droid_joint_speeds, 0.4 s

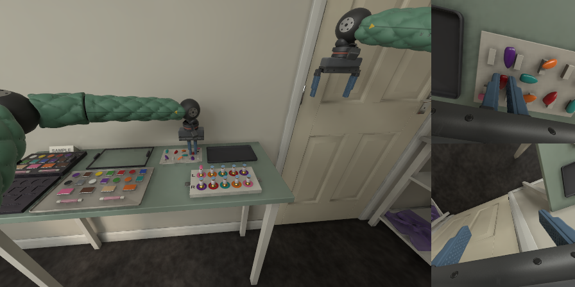R joints 129 50 -113 89 -66 99 -145, 801 -383 296, 0 0 -100, 0 100 0, 110. L joints 105 40 -107 101 -80 81 -113, 795 157 18, 0 0 -100, -14 99 0, 13. Torso joints 449. Camera 153 5 434, 87 6 -49, 7 -100 0

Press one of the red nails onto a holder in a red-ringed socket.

[0.00, 0.00, 0.00, 0.00, 0.00, 0.00, 0.00, 0.00, 0.17, -0.09, 0.09, 0.14, 0.16, 0.11, 0.24, 0.92, 0.000]
